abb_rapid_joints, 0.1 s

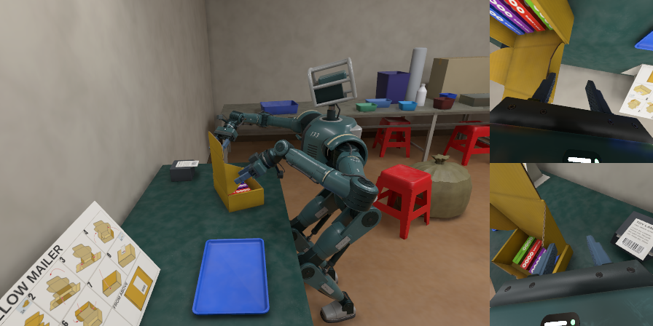R joints 86 49 -71 105 -98 52 12, 561 -97 185, 56 60 -57, 73 -69 -1, 58. L joints 90 77 -72 132 -114 60 45, 476 239 185, 77 -26 -58, 31 95 -1, 58. Torso joints 253. Base. Camera 549 1241 672, -9 -92 -39, -99 11 -4
T_ROB_R: MoveAbsJ [86.4,48.7,-71.2,105.0,-97.7,52.0,11.9], vmax, fine, tool0;
T_ROB_R: g_MoveTo 57.6;
T_ROB_L: MoveAbsJ [89.8,76.8,-72.5,132.2,-113.8,60.1,45.0], vmax, fine, tool0;
T_ROB_L: g_MoveTo 57.9;
Set_torso [252.9];
Set_base [0.0,0.0,0.0];

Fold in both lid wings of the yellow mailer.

T_ROB_R: MoveAbsJ [82.7,45.1,-66.8,94.5,-77.8,53.5,-17.4], vmax, fine, tool0;
T_ROB_R: g_MoveTo 57.8;
T_ROB_L: MoveAbsJ [87.0,78.6,-72.1,124.7,-95.5,47.3,17.6], vmax, fine, tool0;
T_ROB_L: g_MoveTo 58.2;
